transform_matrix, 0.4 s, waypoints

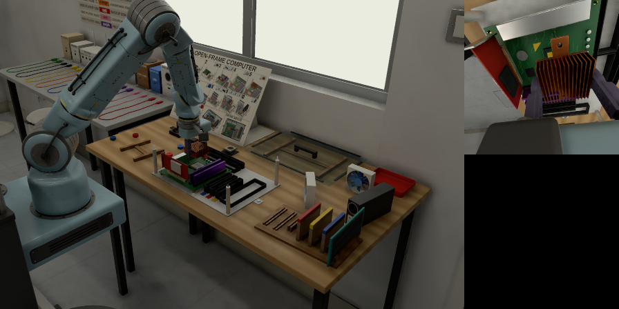R 466 -64 90, 0 1 -100, 100 -2 0, 57. Base. Camera -375 -1028 742, 65 60 -46, 68 -73 0
matrix: 0.019 1.000 0.000 0.466 1.000 -0.019 0.007 -0.064 0.007 0.000 -1.000 0.090; gripper: 0.057
base: 0.000 0.000 0.000

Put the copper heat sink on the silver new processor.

matrix: 0.010 1.000 -0.001 0.466 1.000 -0.010 0.001 -0.064 0.001 -0.001 -1.000 0.064; gripper: 0.048
base: 0.000 0.001 0.000
